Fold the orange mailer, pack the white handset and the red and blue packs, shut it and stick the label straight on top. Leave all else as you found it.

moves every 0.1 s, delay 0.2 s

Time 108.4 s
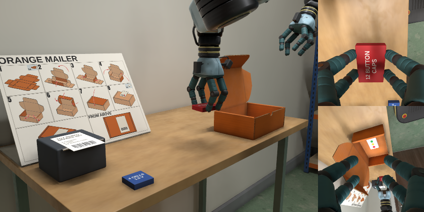C511 R625501522455587478545500411039t519473631i519528631m481527631r481472631e718475508 L538538456498600501556502418039t519527631i519472631m481472631r481528631e529478378

L552505536501493500500
L549505536501493500500e520511545
L546504537501493501500e522508545
L543504536502494501500e524506543
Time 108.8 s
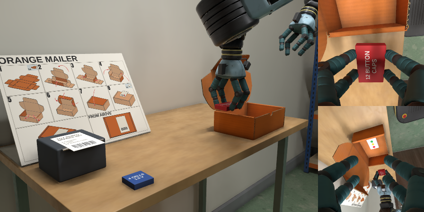C511 R625501522455587478545500411039t519473631i519528631m481527631r481472631e718475508 L554540467497600502562503422039t519527631i519472631m481472631r481528631e535484392

L539503534502494501500e525505539
L527502523
L514500511
hold
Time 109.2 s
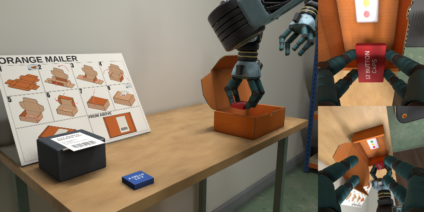C511 R625501522455587478545500411039t519473631i519528631m481527631r481472631e718475508 L570542480496600503568505427039t519527631i519472631m481472631r481528631e543486407

L500499499
hold
L500502499
L499511501
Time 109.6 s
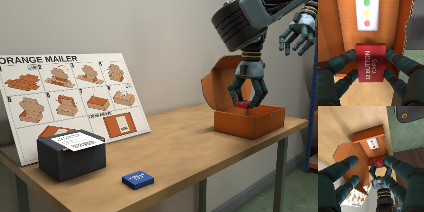C511 R625501522455587478545500411039t519473631i519528631m481527631r481472631e718475508 L573542483496600503570505429039t519527631i519472631m481472631r481528631e545487411

L498523502
L497531502
L497534502501501500500
L497532502
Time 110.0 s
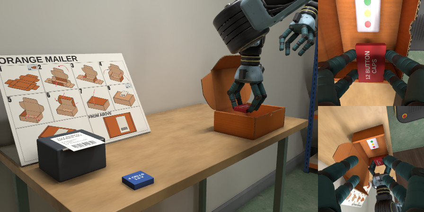C511 R625501522455587478545500411039t519473631i519528631m481527631r481472631e718475508 L573546484496600503570505429039t519527631i519472631m481472631r481528631e546488411

L497529502i501513497m501512497r501486496
L498523502
L499518501
L499514500
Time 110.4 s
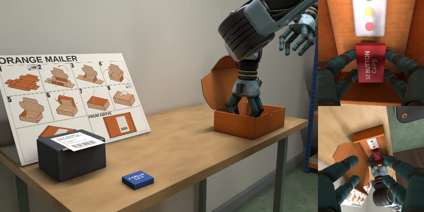C511 R625501522455587478545500411039t519473631i519528631m481527631r481472631e718475508 L572558485496600504569505428039t519527631i519472631m481472631r481528631e549491411

L499511499
L499507499
hold
L500501499
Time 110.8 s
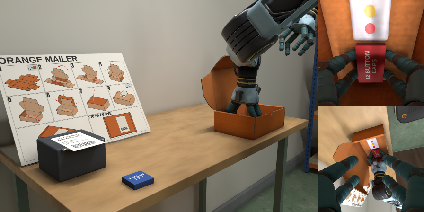C511 R625501522455587478545500411039t519473631i519528631m481527631r481472631e718475508 L571563486496600504569505428039t519527631i519472631m481472631r481528631e551493412

hold
hold
Lt500494499i501510498m501510498r501490498
Lt500498500i500503500m500503500r500497500
Lt500501500i500499500m500499500r500501500
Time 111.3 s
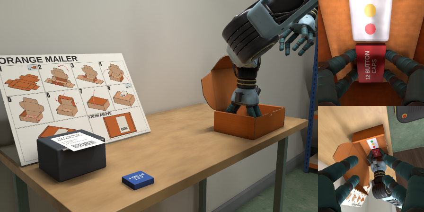C511 R625501522455587478545500411039t519473631i519528631m481527631r481472631e718475508 L571564486496600504569506428041t519528631i519471631m481471631r481528631e552493412

Lt500503500i500497500m500497500r500503500
Lt500505500i500496500m500495500r500505500
Lt500509500i500493500m500492500r500509500
Lt500506500i500495500m500494500r500509500
Lm500497500r500508500
Lr500506500
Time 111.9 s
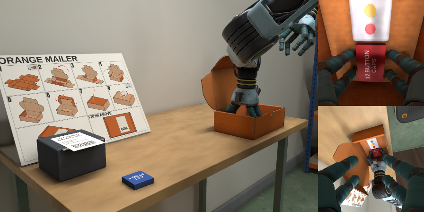C511 R625501522455587478545500411039t519473631i519528631m481527631r481472631e718475508 L571564486496600504569506428053t519535631i519465631m481465631r481534631e552493412

hold
hold
L501481498t500508500i500492500m500492500r500510500
L502462496r500511499e488488499
L503448495r500505500e484483499
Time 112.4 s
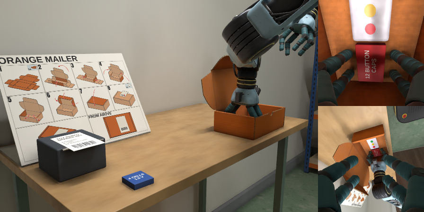C511 R625501522455587478545500411039t519473631i519528631m481527631r481472631e718475508 L571564486496600504569506428056t519536631i519464631m481464631r481540631e552493412

L500447492r500499500
L491455484499501499500
L479464474r500497500
L467475463498502499500
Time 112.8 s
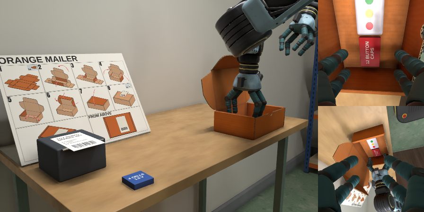C511 R625501522455587478545500411039t519473631i519528631m481527631r481472631e718475508 L572550484496600505569506428071t519544631i519457631m481456631r481547631e547489410

L460484455
L456492451498502499500
L455497449
L455500449499502500500e481486446
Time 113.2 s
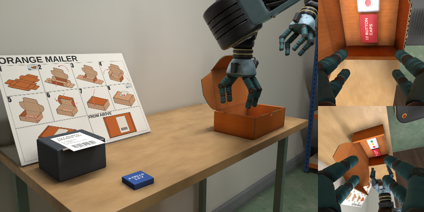C511 R625501522455587477545500411039t519473631i519528631m481527631r481472631e718475508 L565540476497600504568505427072t519544631i519456631m481456631r481545631e538485400

L455503448498502500500
L455505448
L455505447
L456505448499501499500
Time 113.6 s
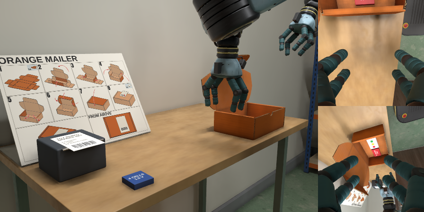C511 R625501522455587478545500411039t519473631i519528631m481527631r481472631e718475508 L548539457498600503566504425072t519544631i519456631m481456631r481545631e531481381

L456505448
L456505449499502500500
L456505448
L456505449499502500500
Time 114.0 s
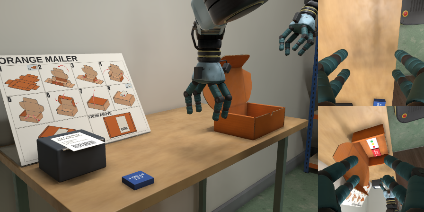C511 R625501522455587478545500411039t519473631i519528631m481527631r481472631e718475508 L532541440499600502565503424072t519544631i519456631m481456631r481545631e530475363

L457505448
L457505449499501499500
L457505448499501500500
L456505449499501500500
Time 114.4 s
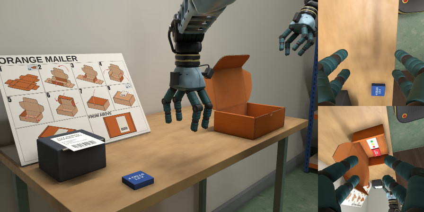C511 R625501522455587478545500411039t519473631i519528631m481527631r481472631e718475508 L517543423499600502563502423072t519544631i519456631m481456631r481545631e532468349

L456505449499501500500
L456505449499501500500
L459504451499501500500
L472503465
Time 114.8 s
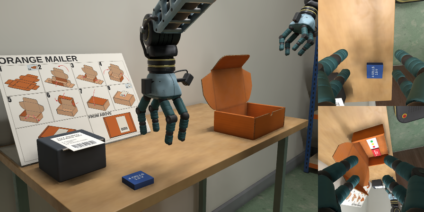C511 R624501522455587478545500411039t519473631i519528631m481527631r481472631e718475508 L501545405500600501562501422072t519544631i519456631m481456631r481545631e534463341

hold
hold
L500499499
L501499500
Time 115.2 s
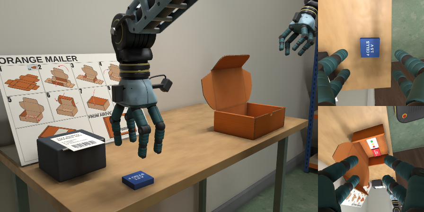C511 R624501522455587478545500411039t519473631i519528631m481527631r481472631e718475508 L490546393501600500562500421072t519544631i519456631m481456631r481545631e536461339

L501501500t500499500r500499500
L501512502t500493500i500509500m500509500r500490500
L501525503500499500500t500497500i500503500m500503500r500497500
L501533504500498500500t500491500i500513499m500512499r500487500
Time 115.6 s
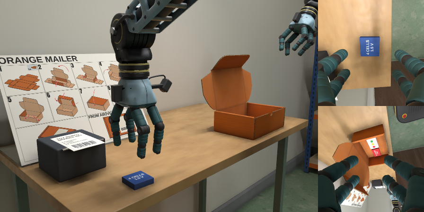C511 R624501522455587478545500411039t519473631i519528631m481527631r481472631e718475508 L490546392500600500562500421072t519544631i519456631m481456631r481545631e536461339

L501533503t500501500i500498500m500498500r500502500e496513512
L501527502m500497500
L501521501
L502518500t500502500
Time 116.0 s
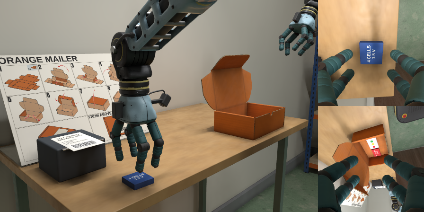C511 R624501522455587478545500411039t519473631i519528631m481527631r481472631e718475508 L490556394501600500563499422056t519537631i519464631m481464631r481536631e534465343

L501517499
L501512500
hold
hold
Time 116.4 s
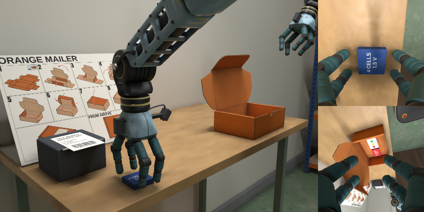C511 R624501522455587478545500411039t519473631i519528631m481527631r481472631e718475508 L490563394501600500563500422066t519541631i519459631m481459631r481541631e534468345

hold
L501499499
Lt500495500i500505500m500505500r500495500
hold
Lt500495500m500505500r500495500
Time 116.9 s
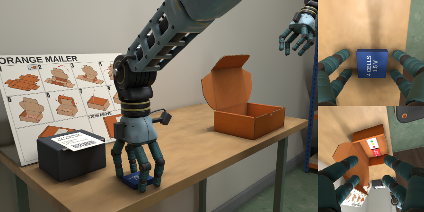C511 R624501522455587478545500411039t519473631i519528631m481527631r481472631e718475508 L490565394500600500563500422066t519541631i519459631m481459631r481541631e534469346

Lt500495500i500505500m500505500r500495500
Lt500495500i500505500m500505500r500495500
Lt500495500i500505500m500505500r500495500
Lt500495500i500505500m500505500r500495500
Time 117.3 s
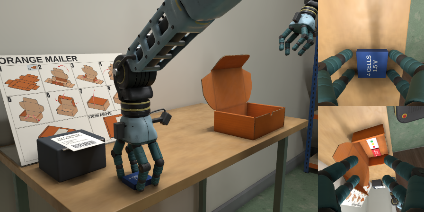C511 R624501522455587478545500411039t519473631i519528631m481527631r481472631e718475508 L490565394500600500563500422053t519534631i519465631m481465631r481535631e534469346

Lt500495500i500505500m500505500r500495500
Lt500499500i500502500m500505500r500495500
Lt500498499i500504499m500504499r500497499
Lt500494499i500510498m500509498r500492499
Lt500491498i500515497m500514497r500487497
Lt500491498r500486497
hold
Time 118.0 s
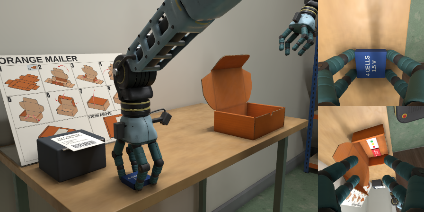C511 R624501522455587478545500411039t519473631i519528631m481527631r481472631e718475508 L490565394500600500563500422044t519530631i519469631m481470631r481531631e534469346

hold
L501491499
L501481499
L500471500
L501465500
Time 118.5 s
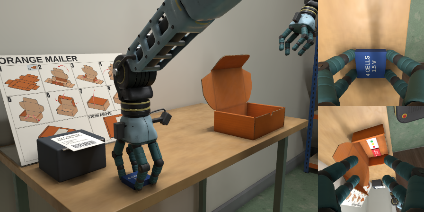C511 R624501522455587478545500411039t519473631i519528631m481527631r481472631e718475508 L490565394500600500563500422043t519529631i519470631m481470631r481530631e534469346

L502459502
L506455505
L513460514500499500500
L522468523
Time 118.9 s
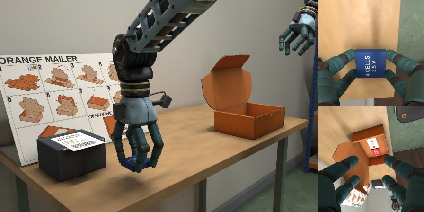C511 R624501522455587478545500411039t519473631i519528631m481527631r481472631e718475508 L490555394500600500563500422043t519529631i519470631m481470631r481530631e534464342

L533481534500499500500
L541490543501499500500
L545496549
L547498550501499500500
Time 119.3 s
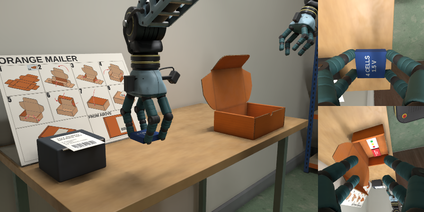C511 R624501522455587478545500411039t519473631i519528631m481527631r481472631e718475508 L497542401499600500564500423043t519529631i519470631m481470631r481530631e535460340

L548499551501499500500
L548499551501499500500e490519531
L548499551501499500500
L548499551501499500500
